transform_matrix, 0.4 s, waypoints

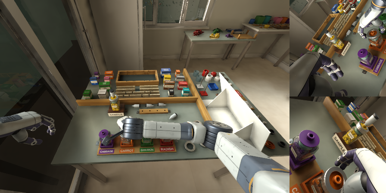R 425 90 126, 0 -1 -100, 88 47 0, 67, tips 15 5 125, 24 88 125, 6 88 126, -10 41 65, -21 40 57. L 331 349 303, 0 0 -100, -87 50 0, 26, tips 15 -26 124, 23 -67 125, 6 -67 125, -10 -40 66, -21 -39 60. Base. Camera 130 -3 700, 70 -3 -72, -4 -100 0
right matrix: -0.472 0.882 0.000 0.425 0.882 0.472 -0.007 0.090 -0.007 -0.004 -1.000 0.126; gripper: 0.067; thumb: 0.015 0.005 0.125; index: 0.024 0.088 0.125; middle: 0.006 0.088 0.126; ring: -0.010 0.041 0.065; little: -0.021 0.040 0.057
left matrix: -0.498 -0.867 -0.001 0.331 -0.867 0.498 -0.002 0.349 0.002 -0.001 -1.000 0.303; gripper: 0.026; thumb: 0.015 -0.026 0.124; index: 0.023 -0.067 0.125; middle: 0.006 -0.067 0.125; ring: -0.010 -0.040 0.066; little: -0.021 -0.039 0.060
base: 0.000 0.000 0.000

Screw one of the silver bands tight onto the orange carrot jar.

right matrix: -0.973 0.231 0.000 0.424 0.231 0.973 0.000 0.089 0.000 0.000 -1.000 0.125; little: -0.022 0.040 0.059
left matrix: -0.498 -0.867 -0.001 0.331 -0.867 0.498 -0.002 0.349 0.003 0.000 -1.000 0.303; ring: -0.010 -0.041 0.066; little: -0.021 -0.039 0.059
